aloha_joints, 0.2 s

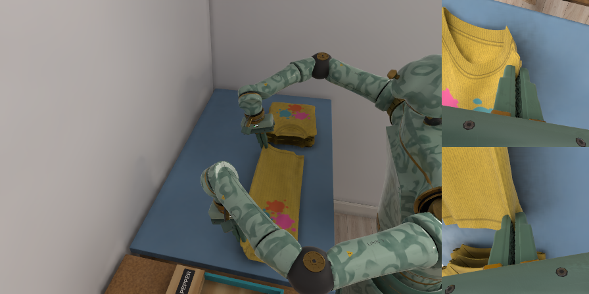R joints 118 31 -110 79 -103 112 -83, 561 -206 856, -28 -3 -96, 96 0 -28, 3. L joints 100 34 -81 79 147 -139 9, 562 218 861, -27 5 -96, 96 0 -27, 3. Torso joints 183. Base. Camera 464 749 1614, 21 -75 -63, -97 -24 -3
[1.754, 0.585, -1.406, 1.376, 2.564, -2.421, 0.164, 0.03, 2.060, 0.535, -1.927, 1.373, -1.802, 1.948, -1.442, 0.03, 0.183, 0.000, 0.000, 0.000]

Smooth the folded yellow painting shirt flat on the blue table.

[1.730, 0.535, -1.400, 1.270, 2.539, -2.432, 0.112, 0.01, 2.029, 0.477, -1.948, 1.251, -1.791, 1.966, -1.518, 0.01, 0.183, 0.000, 0.000, 0.000]
